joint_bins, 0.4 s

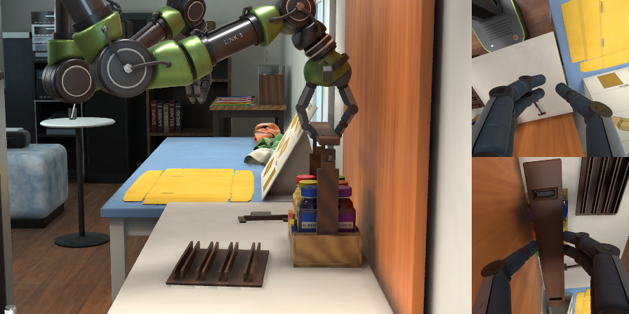R joints -21 21 92 -13 -76 -159, 616 -31 254, -2 2 -100, -100 0 2, 32, tips 0 -25 145, 12 24 146, -12 24 146. L joints 33 -10 135 -22 -91 -152, 339 436 284, 0 0 -100, 38 93 0, 15, tips 0 16 145, 12 -15 146, -12 -15 146. Torso joints 773. Base. Camera 475 -1487 425, -2 99 -15, 100 2 0

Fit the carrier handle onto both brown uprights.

127 127 124 127 132 127 35 128 128 128 128 128 128 128 128 128 128 128 128 128 128 128 30 128 128 128 128 128 128 128 128 128 128 128 128 128
